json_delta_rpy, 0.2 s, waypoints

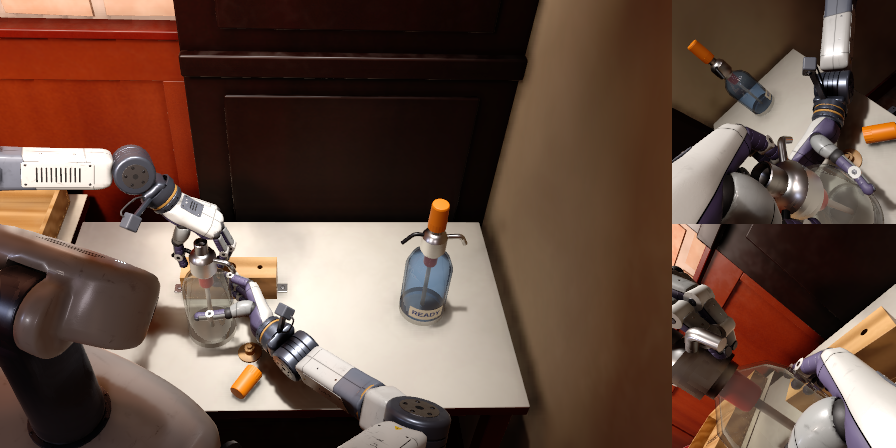R 512 186 871, -31 95 0, 95 31 1, 93, tips 15 -10 124, 20 102 125, 4 95 126, -13 96 122, -28 104 102. L 518 188 965, 1 0 -100, -39 92 -1, 50, tips 25 -9 124, 21 -76 126, 7 -72 125, -9 -41 65, -22 -39 59. Base. Camera -170 -382 1884, 66 30 -69, 44 -90 4

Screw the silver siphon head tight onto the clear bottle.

{"right": {"position": {"x": 0.2, "y": 0.9, "z": 0.3}, "rotation": {"roll": -0.4, "pitch": 0.4, "yaw": 1.4}, "grip": 0.81, "thumb": {"thumb_x": 1.4, "thumb_y": 25.0, "thumb_z": 3.9}, "index": {"index_x": 0.2, "index_y": -10.0, "index_z": 1.7}, "middle": {"middle_x": 0.6, "middle_y": -9.2, "middle_z": 0.3}, "ring": {"ring_x": 0.1, "ring_y": -6.1, "ring_z": 0.7}, "little": {"little_x": 0.0, "little_y": 0.1, "little_z": -0.1}}, "left": {"position": {"x": -1.7, "y": -1.2, "z": -6.0}, "rotation": {"roll": 0.0, "pitch": 0.5, "yaw": -14.5}, "grip": 0.38, "thumb": {"thumb_x": -10.7, "thumb_y": -3.2, "thumb_z": 0.1}, "index": {"index_x": 3.2, "index_y": 0.8, "index_z": -0.1}, "middle": {"middle_x": 0.0, "middle_y": -1.4, "middle_z": 0.0}, "little": {"little_x": 0.2, "little_y": 0.0, "little_z": 0.1}}, "base": {"forward": 0.1, "left": -0.4, "turn_left": 0.0}}
